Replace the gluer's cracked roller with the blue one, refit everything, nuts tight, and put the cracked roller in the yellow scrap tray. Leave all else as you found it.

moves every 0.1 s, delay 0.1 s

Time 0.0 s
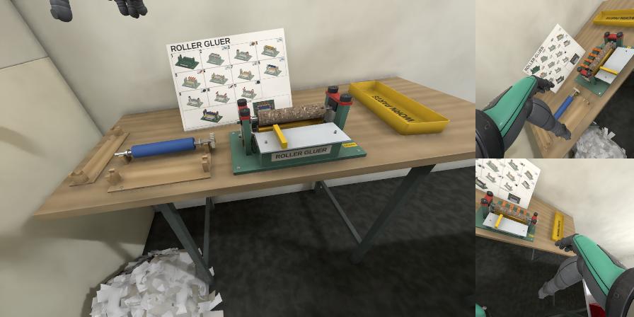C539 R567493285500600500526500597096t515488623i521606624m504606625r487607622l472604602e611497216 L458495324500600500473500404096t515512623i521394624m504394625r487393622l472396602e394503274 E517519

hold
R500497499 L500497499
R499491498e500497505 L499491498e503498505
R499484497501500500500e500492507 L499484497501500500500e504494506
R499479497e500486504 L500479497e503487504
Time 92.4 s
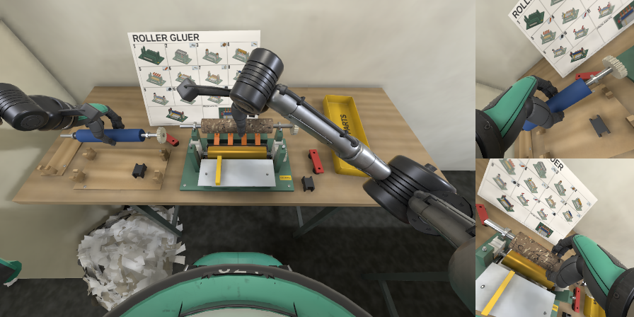C557 R501585332500600500497500600030t515524624i524570625m506569625r490543556l478542551e575576284 L410599336500600500500500400029t516475624i524431625m507430625r490458556l478459551e371533237 E500550

R532497521500482500500 L522473499
R535500523501481500500 L529478498
R536500523501481500500 L532483497
R535500523501481500500 L534489497e505515519
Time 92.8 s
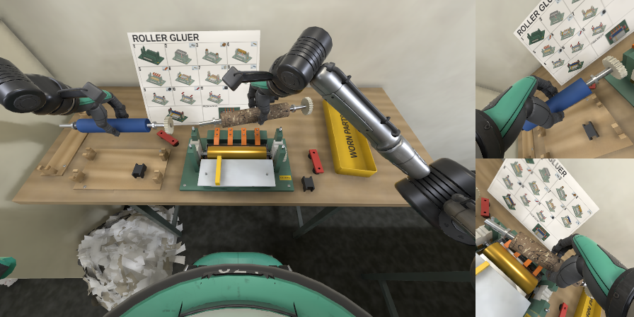C557 R516584342501600500468500595030t515524624i524570625m506569625r490543556l478542551e590572279 L421589335500600500500500400029t516475624i525431625m507430625r490458556l478459551e372536240 E500550

R534499523501481500500 L535493498e506516521
R534500523501481500500 L536495498
R535500523501481500500 L536495497
R535500523501481499500 L536495496
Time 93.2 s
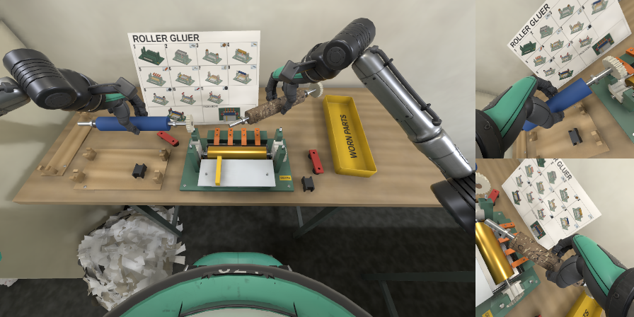C557 R530585353500600501443500582030t515524624i524570625m506569625r490543556l478542551e599568276 L437587335500600500500500400029t516475624i525431625m507430625r490458556l478459551e375544250 E500550

R535499523501481499500 L536495497
R534500523501481500500 L536495497
R533501522501481500500 L536495497
R532501522501481499500 L536495497
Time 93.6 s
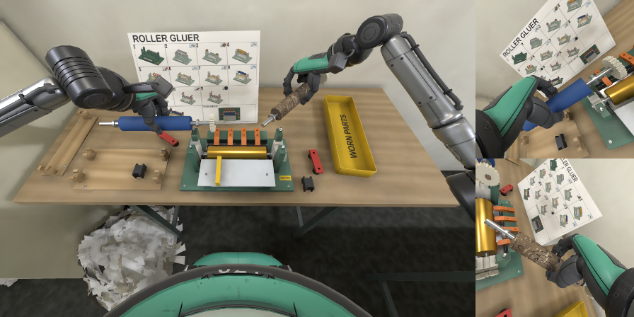C557 R545587363500600501422499563030t515524624i524570625m506569625r490543556l478542551e600564277 L452586334500600500500500400029t516475624i525431625m507430625r490458556l478459551e382553261 E500550

R530504520501481499500 L536494497
R526509517501481499500 L535495497e523511527
R522514514501484499500 L535495497e524508527
R517518511501490499500 L535495497
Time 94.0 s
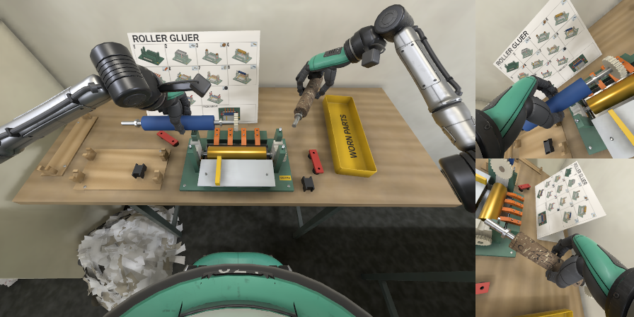C557 R556591371500600502408499540030t515524624i524570625m506569625r490543556l478542551e595561284 L467585333500600500500500400029t516475624i525431625m507430625r490458556l478459551e392559273 E500550

R513522508501495499500 L536494496
R509524505 L536494496
R505526503 L536495496
R503527501 L535495497
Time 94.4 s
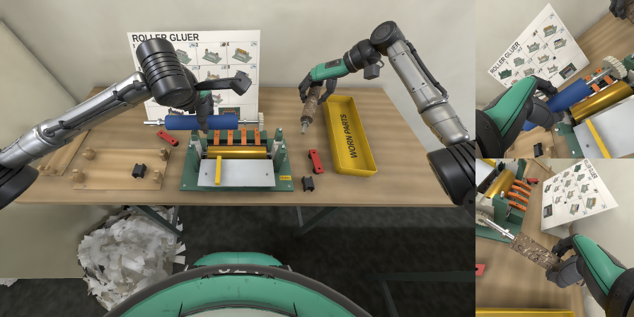C557 R560601374500600502406500535030t515524624i524570625m506569625r490543556l478542551e592561285 L480583332500600500500500400029t516475624i525431625m507431625r490458556l478459551e401561281 E500550

R501528499 L535495497
R500527499 L535496497
R500527499 L531502496e526500512
R500527499 L522512497e516503505
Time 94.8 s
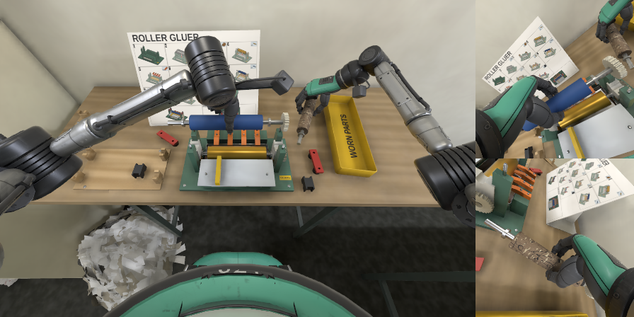C557 R561616374501600502406500535030t515524624i524570625m506569625r490543556l478542551e589566285 L497583331500600500500500400029t516475624i525431625m507431625r490458556l478459551e417563290 E500550

R499524499 L512515498e507506500
R499518499 L504509498e502504499
R499510499
L499497499
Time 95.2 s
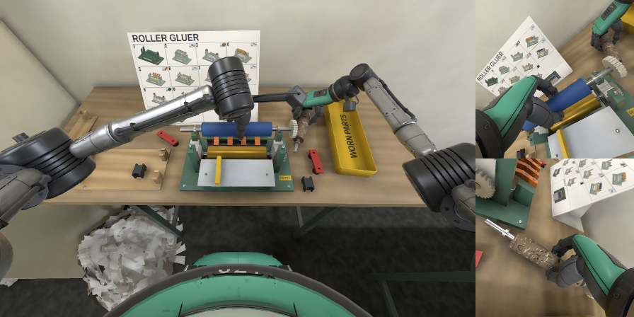C557 R561624374500600502406500535030t515524624i524570625m506569625r490543556l478542551e587568285 L500588331500600500500500400029t516475624i525431625m507431625r490458556l478459551e420565290 E500550

hold
hold
hold
hold
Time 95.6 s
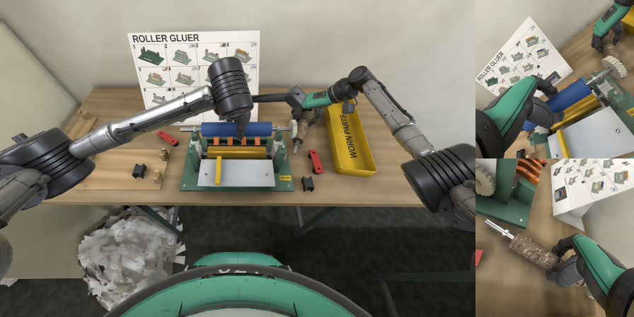C557 R561625374501600503406500535030t515524624i524570625m506569625r490543556l478542551e586568285 L500588331500600500500500400029t516475624i525431625m507431625r490458556l478459551e419565290 E500550

hold
L499498498
hold
hold
hold
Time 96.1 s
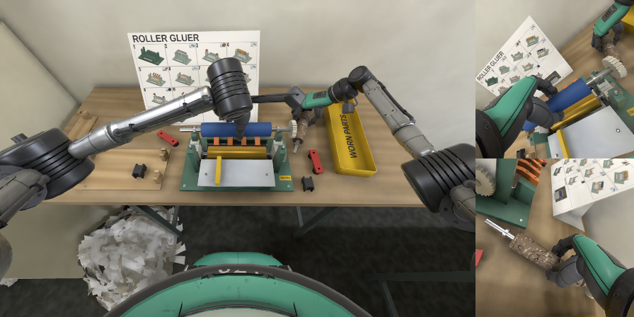C557 R561625374501600503406500535030t515524624i524570625m506569625r490543556l478542551e586568285 L500588331500600500500500400029t516475624i525431625m507431625r490458556l478459551e419565290 E500550

L500506499
L500514500500501500500
L500517500
L500517499
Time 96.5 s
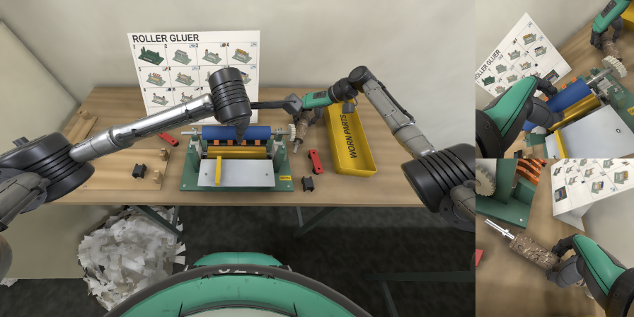C557 R561625374501600503406500535030t515524624i524570625m506569625r490543556l478542551e586568285 L500594331500600500499500400029t516475624i525431625m507431625r490458556l478459551e418567288 E500550

L499520499
L499521499
L499516499
L500510499
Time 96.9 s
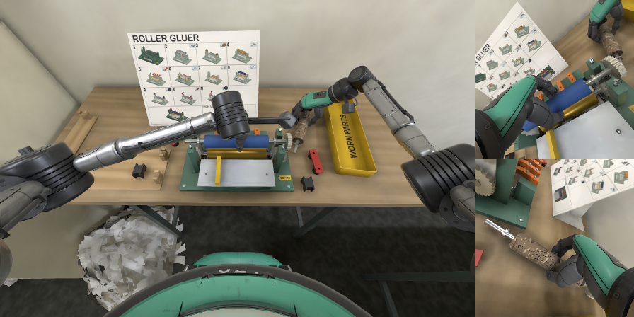C557 R561625374501600503406500535030t515524624i524570625m506569625r490543556l478542551e586568285 L500602331500600500499500400029t516475624i525431625m507431625r490458556l478459551e418570286 E500550

L500507499
L500505498
L500502498
L500499499
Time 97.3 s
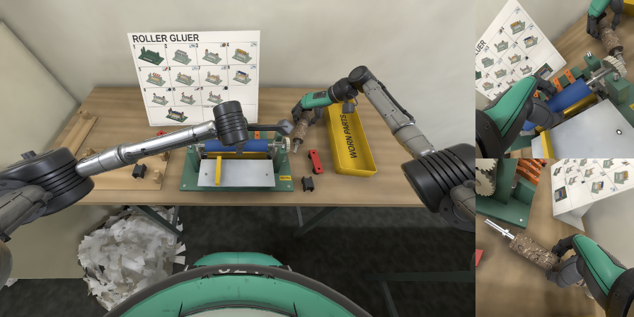C557 R561625374501600503406500535030t515524624i524570625m506569625r490543556l478542551e586568285 L500606331500600500499500400029t516475624i525431625m507431625r490458556l478459551e417571285 E500550

hold
hold
R500499500t501517496i499491498m500491497 L500500499t501483495i498509498m499508497
R500498500t500501500i500499500m500499500 L500499499t500499500i500501500m500501500
Rt500499500i500501500m500501500 Lt500501500i500499500m500499500
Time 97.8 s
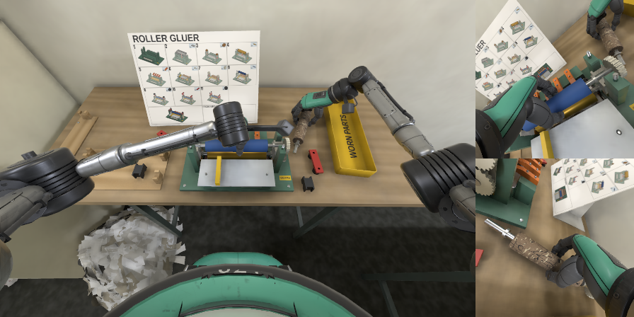C557 R561625374501600503406500535031t515523624i524570625m506570625r490543556l478542551e586568285 L500606331500600500499500400030t516476624i524430625m507430625r490458556l478459551e417571285 E500550

Rt500499500i500502500m500502500 Lt500501500i500498500m500498500
Rt500500499i500502500m500502500 Lt500501500i500498500m500498500
Rt500499500i500502500m500502500 Lt500502500i500498500m500498500
R500499499t500492500i500508500m500508500r500498504l501499503 L500499499t500509500i500492500m500492500r500500503l500500502
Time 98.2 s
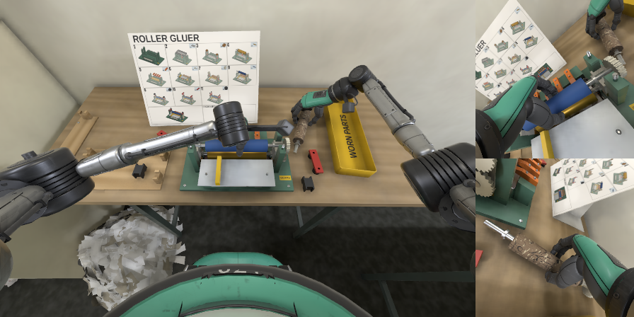C557 R561624375501600503406499535037t515521624i524573625m506573626r490543556l478542551e586568285 L500606331500600500499500400036t516478625i524427626m507427626r490458556l478459551e417571285 E500550

R500496499m500507499l500499503 L500496500i500492500m500492500r500501504l500501503
R500487499t500495500i500504500r500498507l501498506 L500486500t499506500i499495500m500495500r500502508l501502506e500493506
R500476500i500501500r500500504l500499503 L500475500r500501506l500501504
R500470500r500500504l500500503 L499470500l500500503
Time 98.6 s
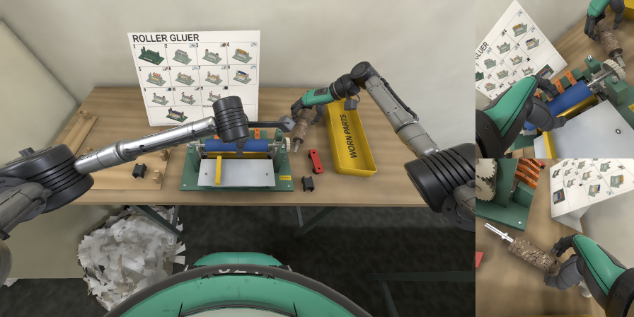C557 R561621374501600503407500535050t515514624i524579625m506580625r490541561l478540556e587567285 L500602331500600500499500400051t516486625i524420626m507420626r490460562l478460555e418570286 E500550

R500471500m501500500l500500502 L500471500r500500502l500500502
R500482499r500500502 L500482499r500500502
Rr500500502e503495501
Rl501500501 Ll501500501
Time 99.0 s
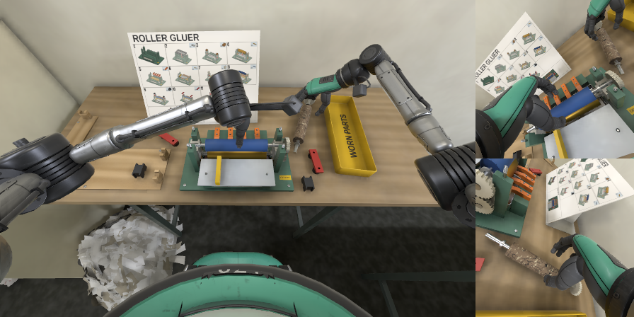C557 R561611374501600503406500535050t515514624i524579625m507580625r490541564l478540558e590565285 L500592331500600500499500400051t515486625i523420626m507420626r490460565l478460558e418567289 E500550

Rr500499501
L500500500l501500501
Rr500499501l500499501
R500500500 L500499501
R500501500
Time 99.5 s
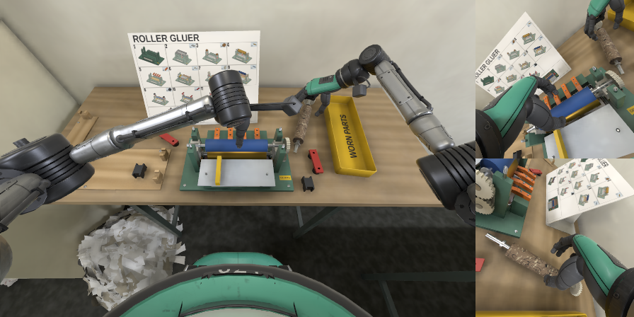C557 R561611374501600503406500535050t515514624i524579625m507580625r490540566l478539559e591564285 L500593331500600500499500400051t515486625i523420626m507420626r490460566l479460559e419567289 E500550

hold
Rl501500500
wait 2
L500500500i500499500m499501499
Lt500506501i499492501m499511495
Lt500515501i496483501m498526480
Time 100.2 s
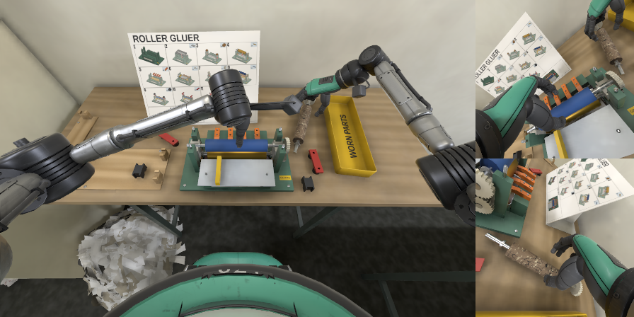C557 R561612374501600503406500535050t515514624i524579625m507580625r490540566l479539560e590564285 L500592331500600500499500400051t515486625i523420626m506421625r490460566l479460559e419567289 E500550

Lt500522499i494478499m499532462
Lt500519497i493483497m501522458
Lm501510471
hold
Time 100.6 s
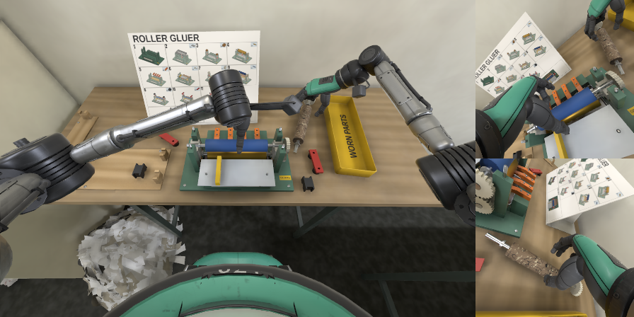C557 R561612374501600503406500535050t515514624i524579625m507580625r490540566l479539560e590564285 L500593331500600500499500400069t515509624i517396624m506455582r490460566l479460559e419567289 E500550

Lm500501495
Lt500501500m500500498
hold
Ri499501500
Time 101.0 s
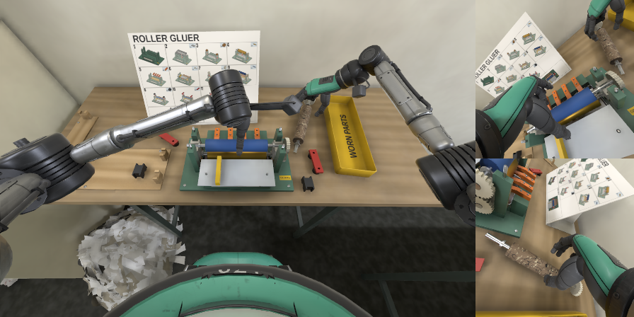C557 R561612374501600503406500535050t515514624i524579625m507580625r490540566l479539560e590564285 L500593331500600500499500400071t515512623i515396624m506457574r490460566l479460559e419567289 E500550

Rt500496501i498506501m499491497
Rt500487501i496516501m498478485
Rt500479499i494521499m499469466
Rt501479498i494519497m501474456
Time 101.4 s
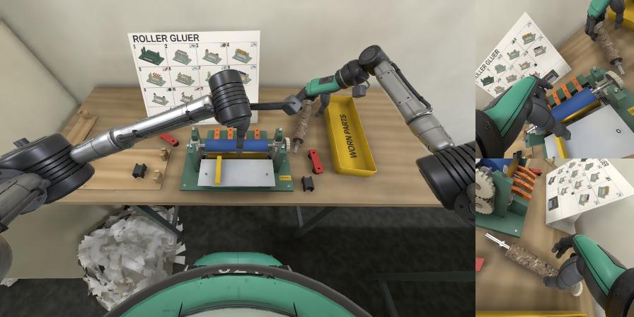C557 R561612374501600503406500535056t515506625i521591627m505563615r490540566l479539560e590564285 L500593331500600500499500400071t515512623i515396624m506456574r490460566l479460559e419567289 E500550

Rt500486498i495511497m501487470
hold
Rm500499494
hold
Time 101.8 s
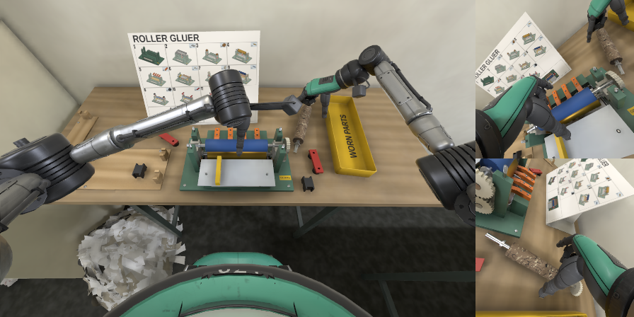C557 R561612374501600503406500535071t515488623i515605624m506544579r490540566l479539560e590564285 L500592331500600500499500400071t515512623i515396624m506456574r490460566l479460559e419567289 E500550

hold
Rm500500499
hold
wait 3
R499495492499498500500t500503501i500491502 L498484499500507500500t500497501i500503501
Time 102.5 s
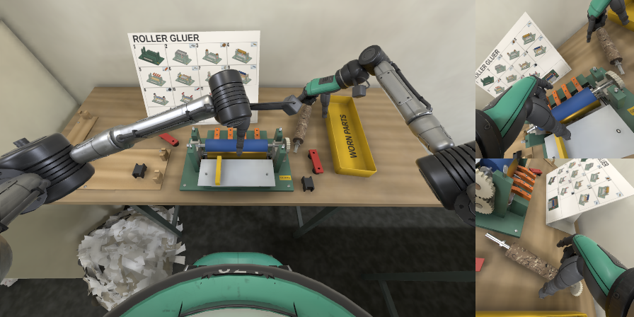C557 R561612374501600503406500535071t515488623i515606624m506543574r490540566l479539560e590564285 L500592331500600500499500400071t515512623i515396624m506456574r490460566l479460559e419567289 E500550

R498491484499496500500t500508501i500485502 L496470499500515500500t500492501i500509501
R498494477500495500500t500511501i500483496 L490469498500518500500t500489501i500512501
R497500474500495500500t500512501i500488492 L485477498500518500500t500488501i500510500
R497503474499496500500t500510497i500489484 L478488497500518500500t500488500
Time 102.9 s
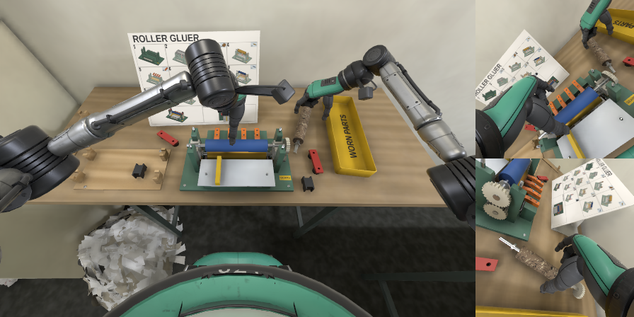C557 R560610366501600502404500529050t515499625i515586621m506543574r490540566l479539560e596567279 L496581331500600500476500403053t515501624i515409626m506456574r490460566l479460559e411562288 E500550

R497503474499496500500t500510491i501490487 L473497497500518500500t500489500i500506499
R497503474499496500500t500512484i500496493 L467506496500517500500t500489500i500510500
R497503473500496500500t501510485i501497497 L464511495500517500500t500489500i500511500e457491467
R497503473500496501500t500507495i500499498 L462515494499517500500t500500499i500501500
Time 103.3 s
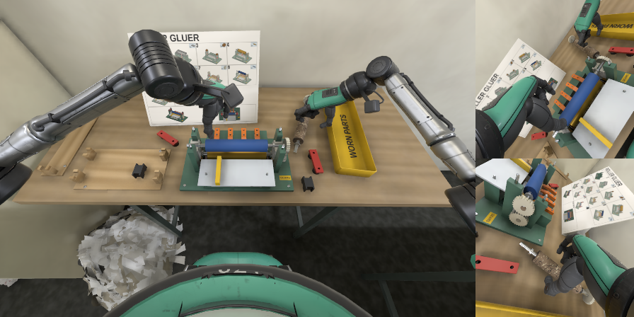C557 R559611356501600502403501525033t516513613i516578609m506543574r490540566l479539560e601569273 L485582329499600501454500411037t515489625i515417626m506456574r490460566l479460559e400560280 E500550

R497503474499496501500t500506503i501491497m500500498r500501498l500501498 L461516495499517499500t500492499i500508499m500500499r500500499l500500499
R497504474499495500500t500502498i500499500m500501500r500500499l500501500 L461517495500517499500t500501500i500503500m501500500r501500500l500500501
R497504474499495500500t500503497i500496499m500500499r500500499l500500499 L460518495500517500500t500497500i500505500
R498504474499496500500t501511493i501491497m500500497r500500498l500500498 L460518495500518501500t500494499i500507499l500501500
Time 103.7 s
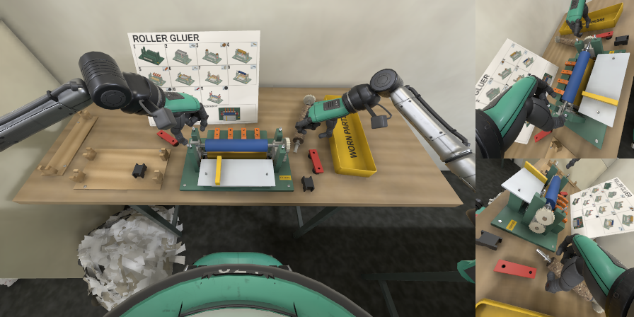C557 R558613344501600502402500518024t516519610i517573607m506544574r490540565l479540559e606570265 L469589327500600500433500426029t515484624i515424625m506456574r490460566l479461559e384555264 E500550

R497504474499496500500t500499498i499502501m500500501r500500501l500500501 L461517495500518500500t502480497i502520496m500500497r499500497l500500498
R496504474499496500500i499506502 L461517495500517500500t500500501i500501500m499500500r499500500l500501500
R496505475500496500500e512494484 L461517495500517500500t500505501i499493501l500500501
R496505475500496501500 L461517495500517500500
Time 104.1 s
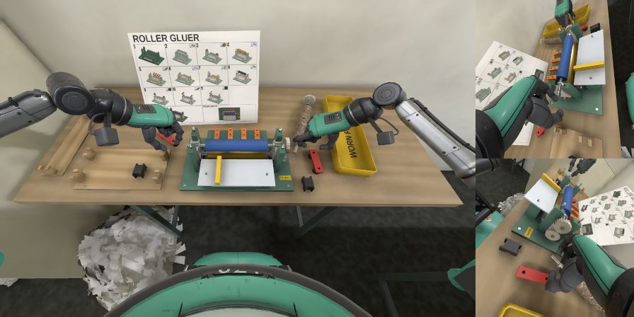C557 R556615332501600501401501512025t516519606i516575608m506544574r490540566l478539560e612568255 L450598324500600501415500448020t515479624i516430625m506457574r490460565l479461559e375545249 E500550

R496506474499496501500 L461518495499517500500
R496506475499496500500 L461518495499518501500
R495506475499495500500 L462518495500518501500
R495506475499495500500 L463518495500518500500
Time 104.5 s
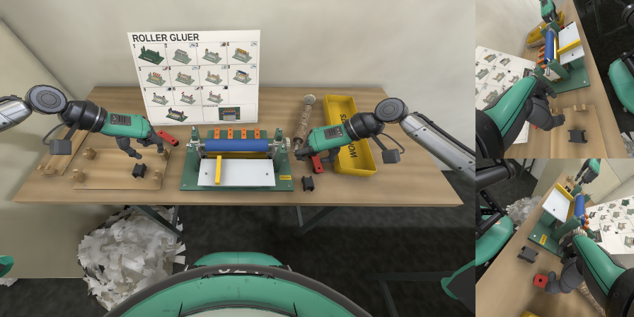C557 R554617321500600501400500505026t516518607i516576608m506544574r490540566l478540560e616566249 L433605322500600500404500471026t515482624i515425625m506457574r490460566l478461560e373543244 E500550

R496508476500496500500 L465520495500518500500
R496511480500496500500 L474524496500518500500
R497514485499496500500 L485526498500517501500
R499510493499497500500 L494517499500511501500
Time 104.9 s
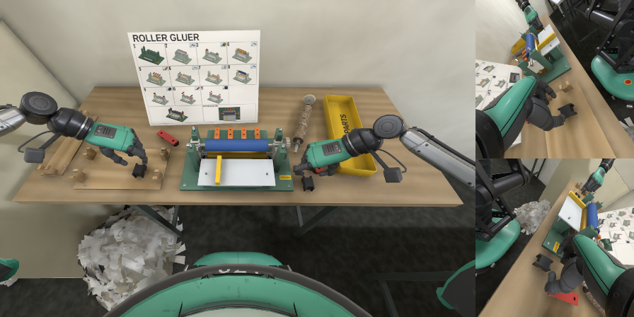C557 R553622312500600500400500499026t516518607i516576608m506544574r490540566l478540560e619564245 L422615321501600500400501497026t515482624i515425625m506457574r490460566l478461560e374547246 E500550

R500504498 L499506500
hold
hold
R500503500t501503500i501497500 L499503500t500497500i500502500
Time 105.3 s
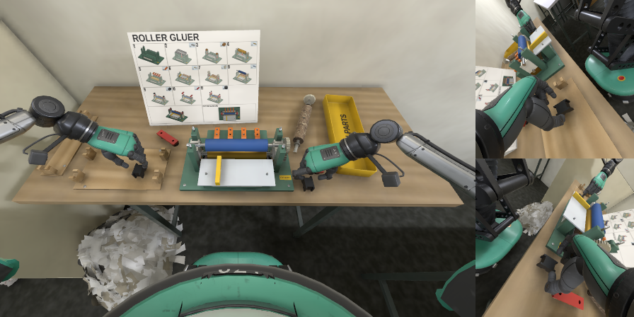C557 R553623312500600500400500498026t516518607i516576608m506544574r490540566l478540560e618565244 L421617321500600500400500500026t515482624i515425625m506457574r490460566l478461560e375548247 E500550

R500506500i501497499m500500499r500500499l501500499 L499506500t500496500i500503500
R500507500500501500500t501509498i501492497m500500497r500500497l501500498 L499508499t501485498i502514498m500500498r500500498l501500498
R500507500t500500499i500499500m500499500r501500500l501500500 L499507499t500499500i500501500m500500501r501500500l501500500
R500507500t500505499i500493499m500500499r500500499l500500499 L499507499t501488498i501511498m500500499r500500499l500500499
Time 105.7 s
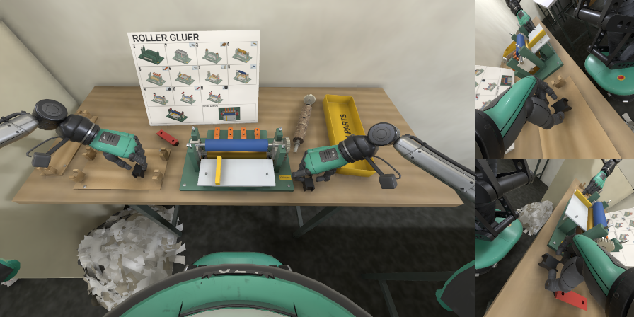C557 R553625312500600500400500499018t517524606i517570606m506544573r490540565l479540558e618565244 L421619320500600500400500500014t516474624i516433624m506457573r490460565l479461559e375549247 E500550

R500506500t500497501i500502502m500500502r500500501l500500501 L500507500t499505501i499495501m500500501r500500501l500500501
R500504500t500501500i500498500m500500501 L500504500
Rt500497501i499504501r500500501 Lt499507501i499494501
Lt499503500i499498500
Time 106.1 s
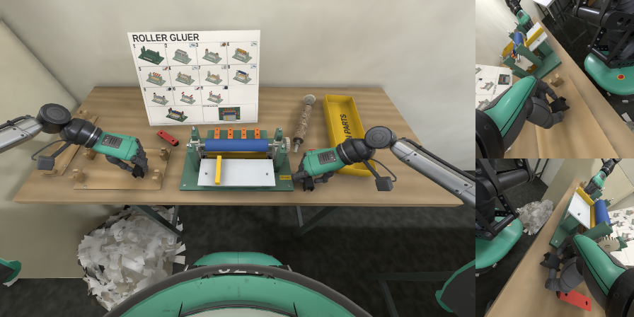C557 R553627312500600500400500499018t517523606i517569607m506543574r490540566l479539559e617566244 L421622320500600500400500500018t515476624i516430625m506457574r490460566l479461560e375550247 E500550

Lt500501500
Rt500503500i500497500 Lt500496500i500503500
Rt501505500i501495500 Lt500494500i500504500
Ri501495500 Li500505500
